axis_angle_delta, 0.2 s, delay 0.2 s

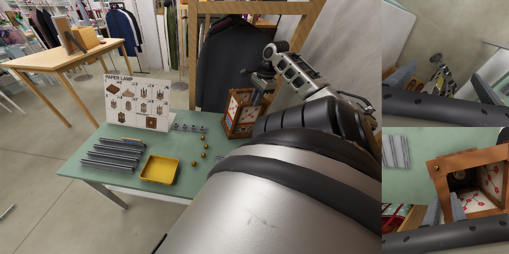R 188 -633 239, 0 0 -100, 73 -68 0, 21. L 240 400 331, 0 0 -100, 79 -62 0, 110. Base. Head -50 45. Camera 92 -62 573, 46 -54 -71, -77 -64 0

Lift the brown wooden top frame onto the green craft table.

right position: 0.0 0.0 1.2; gripper: 0.0
head: 0.2 0.0
